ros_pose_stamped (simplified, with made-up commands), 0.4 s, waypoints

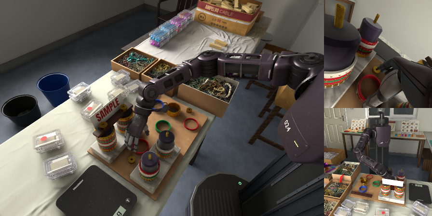R 560 -69 63, -12 8 -99, 45 89 2, 79, tips 13 -6 104, 18 85 106, 4 85 105, -11 85 102, -23 84 88. Base. Camera 497 326 693, -1 -68 -73, -99 -7 8
pose: {position: {x: 0.5600, y: -0.0688, z: 0.0627}, orientation: {x: -0.231, y: -0.970, z: -0.024, w: 0.065}}
gripper: {position: 0.0786}
thumb: {thumb_x: 0.0127, thumb_y: -0.0063, thumb_z: 0.1043}
index: {index_x: 0.0178, index_y: 0.0849, index_z: 0.1056}
middle: {middle_x: 0.0035, middle_y: 0.0849, middle_z: 0.1048}
ring: {ring_x: -0.0109, ring_y: 0.0853, ring_z: 0.1024}
little: {little_x: -0.0234, little_y: 0.0843, little_z: 0.0877}
base: {forward: 0.0000, left: 0.0000, turn_left: 0.000}

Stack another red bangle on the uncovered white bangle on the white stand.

pose: {position: {x: 0.5594, y: -0.0690, z: 0.0332}, orientation: {x: -0.231, y: -0.970, z: -0.024, w: 0.065}}
gripper: {position: 0.0790}
thumb: {thumb_x: 0.0129, thumb_y: -0.0068, thumb_z: 0.1042}
index: {index_x: 0.0178, index_y: 0.0848, index_z: 0.1057}
middle: {middle_x: 0.0043, middle_y: 0.0850, middle_z: 0.1047}
ring: {ring_x: -0.0109, ring_y: 0.0861, ring_z: 0.1023}
little: {little_x: -0.0234, little_y: 0.0846, little_z: 0.0881}
base: {forward: 0.0000, left: 0.0001, turn_left: 0.000}
